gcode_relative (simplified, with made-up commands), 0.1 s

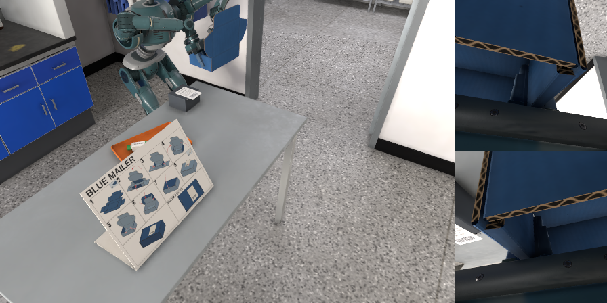R 515 -108 138, 48 0 -88, 1 100 0, 9. L 513 127 136, 46 0 -89, 0 100 0, 9. Base. Camera 1638 -1338 964, -47 59 -66, 79 62 0

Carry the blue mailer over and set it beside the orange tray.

T1 G91 G1 X0.0 Y0.0 Z0.0 A0.0 B0.0 C0.0 S7.8
T2 G91 G1 X0.0 Y0.0 Z0.0 A0.0 B0.0 C0.0 S7.6
M100 (base) 0.4 -4.9 0.0
